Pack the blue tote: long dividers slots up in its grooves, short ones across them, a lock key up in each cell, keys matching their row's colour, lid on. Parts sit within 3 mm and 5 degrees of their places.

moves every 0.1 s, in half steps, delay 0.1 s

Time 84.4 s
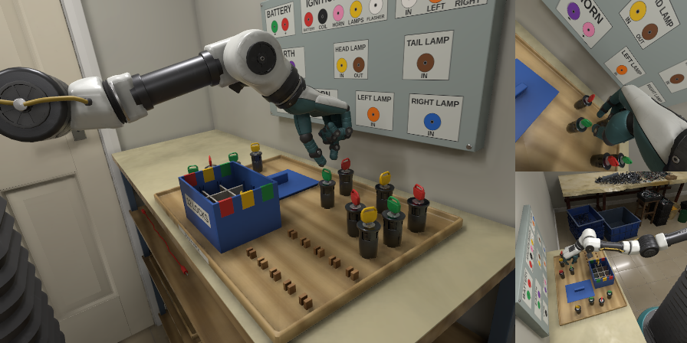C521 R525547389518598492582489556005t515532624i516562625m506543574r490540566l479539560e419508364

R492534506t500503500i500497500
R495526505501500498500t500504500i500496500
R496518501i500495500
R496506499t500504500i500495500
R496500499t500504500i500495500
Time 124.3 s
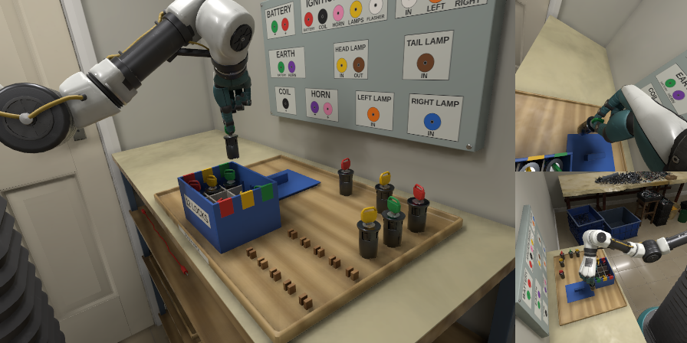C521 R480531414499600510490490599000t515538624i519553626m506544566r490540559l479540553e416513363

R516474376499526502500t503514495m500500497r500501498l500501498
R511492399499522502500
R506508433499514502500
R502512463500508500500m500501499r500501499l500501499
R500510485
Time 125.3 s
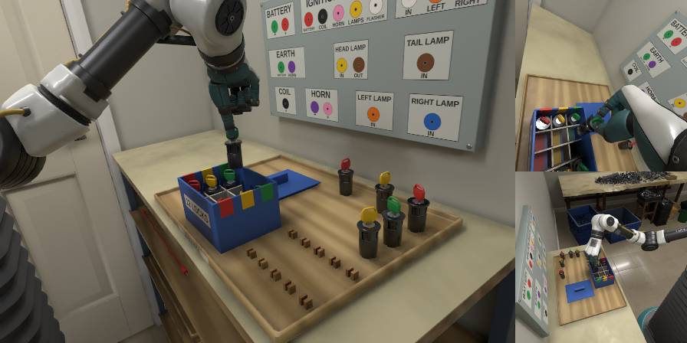C521 R484531392500600510507490599000t515538624i519553626m506545563r490542556l478542551e416517342

R496526501505500495500
R496550501t504514495r500501500
R498562499502500499500
R498570501
R498566501
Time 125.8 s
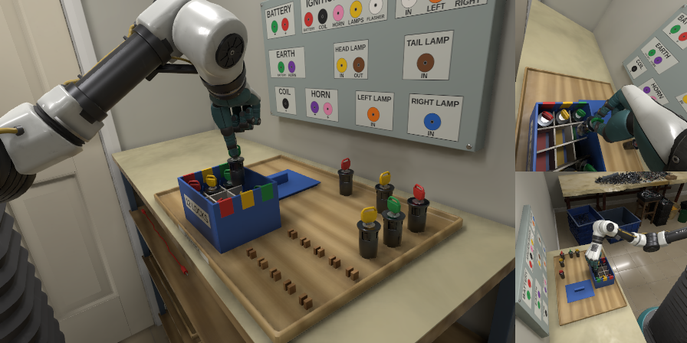C521 R484543392502599512506488599000t516538624i519553626m506545563r490543556l478542551e412521340

R496552501
R496540501
R498524501
R498512501
hold
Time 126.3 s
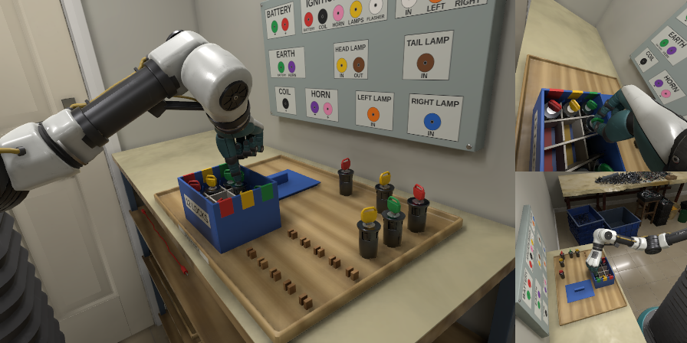C521 R484552392502599512506488599000t516538624i519553626m506545563r490543556l478542551e410524340

R496498499
Rt505515495
hold
hold
hold
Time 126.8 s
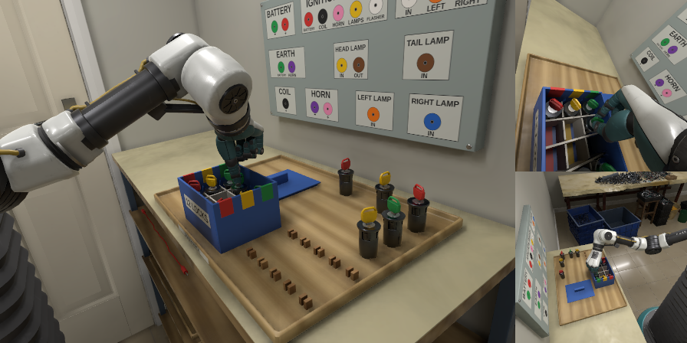C521 R484553392502599512506488599000t517538624i519553626m506545563r490543556l478542551e410524340

R498498501
hold
R499500504
Rt502511497i500488496
R498498501t501504499i500496499
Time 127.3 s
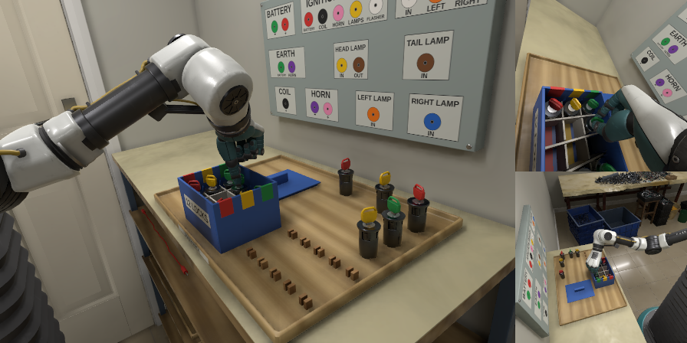C521 R484553392502599512506488599000t517538624i518553626m506545563r490543556l478542551e410524341

Rt500499500i500501500
Rt500497500i501503500
Rt500496500i500504500
hold
Rt500499500i500502500
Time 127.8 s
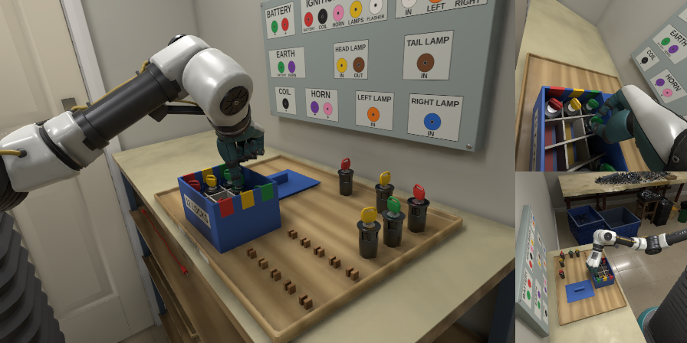C521 R484553392502599512506488599003t517533624i518558626m506545563r490543556l478542551e410524340

Rt499501500i499502500m500499505r500498503l501498502
R496494501i498502499m500498507r500497504l500499503
R496484501m500498507r500498506l501498506
R498472501t499500500m500500506r500499504
R502456501m500500504l500500503
R504448501i499500500r500500502l500500502
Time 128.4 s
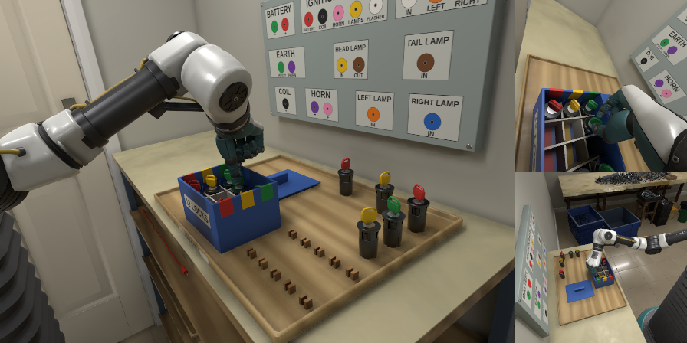C521 R484551392502599512506488599002t516535624i516560625m506543571r490540562l479539557e411523340

R506448500m500500502r500500502l500500502
R506458500
R504476499r500500502
Rr500500502l501500501
R498496501
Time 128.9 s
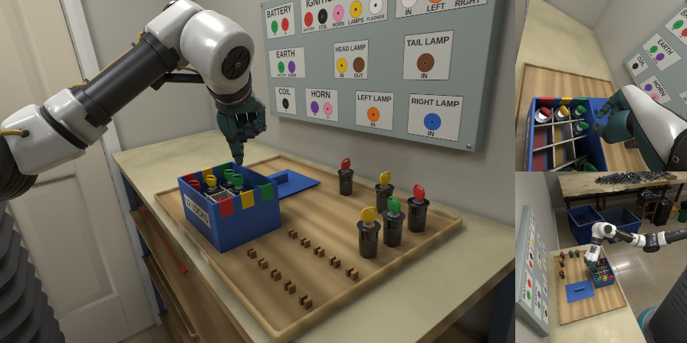C521 R486542392502599512506488599002t515535624i516559625m506543574r490540565l478539559e414520341

hold
hold
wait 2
B500495504
B501486510
B502475517
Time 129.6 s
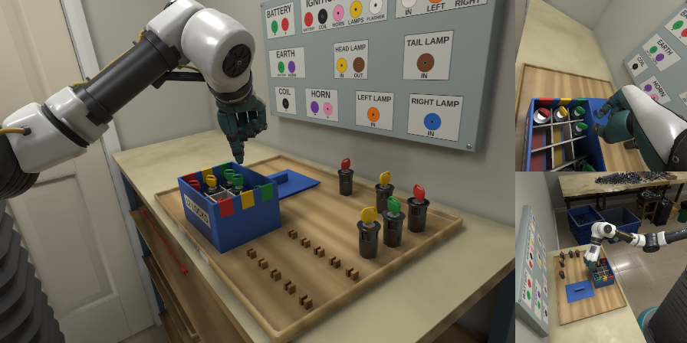C521 R486542393502599512505488599002t515534624i516559625m506543574r490540566l479539560e415520340

B503466523
B503458529
B504452534
B504448536
B505447537
